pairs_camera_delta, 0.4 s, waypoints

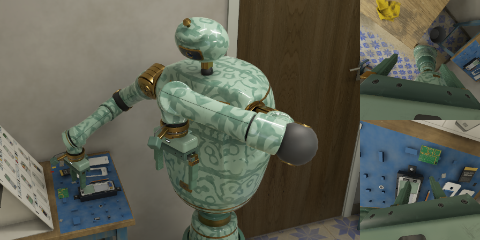R -398 242 1771, -4 84 54, -71 -40 58, 48. L -11 137 1138, 1 89 46, -69 -32 64, 110. Base. Camera 1074, -1 -89 -45

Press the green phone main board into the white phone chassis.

R: position x=-31 y=+3 z=-5 rotation rx=+3.1 ry=-28.5 rz=-17.7 | L: position x=+0 y=+0 z=+0 | base forward=+0 left=+0 turn_left=+0.0
